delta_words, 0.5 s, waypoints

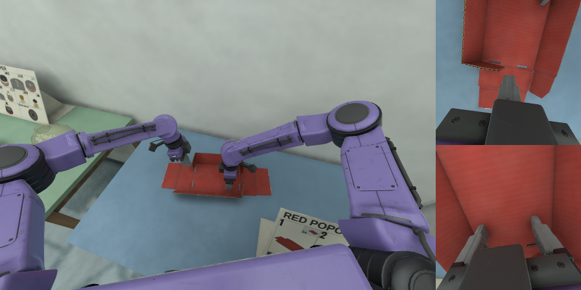R 50 671 330, 0 100 0, 8 0 100, 80. L -133 589 359, 22 97 -12, -8 -11 -99, 0. Base. Head -8 52. Camera 686, 0 79 62, 100 0 0

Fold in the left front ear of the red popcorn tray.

R right 1 down 5 tipaway 0 open 1 L left 40 down 9 near 122 tipaway 10 tipright 1 open 1 B500500500 E501500
